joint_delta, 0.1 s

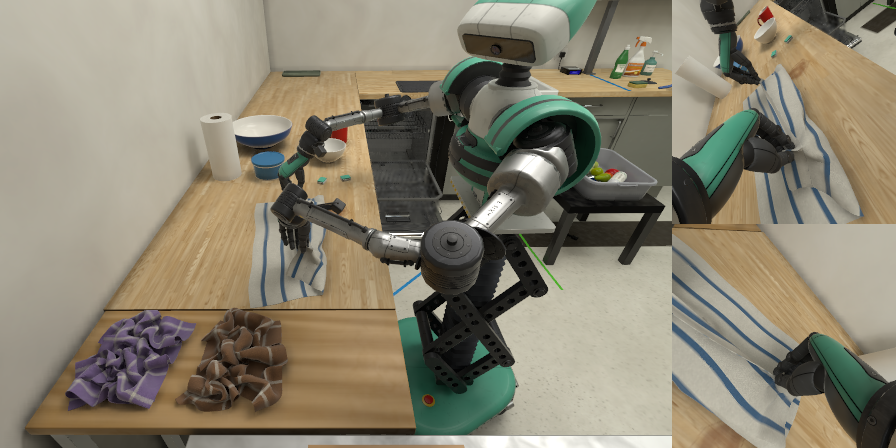R joints 63 40 -67 95 50 -70 38, 548 -119 989, -9 -3 -100, 96 25 -9, 0, tips 15 40 125, 23 49 125, 3 47 125, -13 47 122, -28 49 110. L joints 63 45 -65 85 99 -68 -54, 501 134 986, 0 0 -100, -10 100 0, 0, tips 15 -38 125, 23 -52 126, 4 -51 126, -13 -47 122, -28 -49 109. Torso joints 354. Base. Camera 397 856 1557, 2 -82 -57, -100 -2 -1

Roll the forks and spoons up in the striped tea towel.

R496486499478474518515500t502520492i498489496m501496498r500501500l500500500 L508475501453500491478500t502478492i497514494m501506497r500500500l501500500
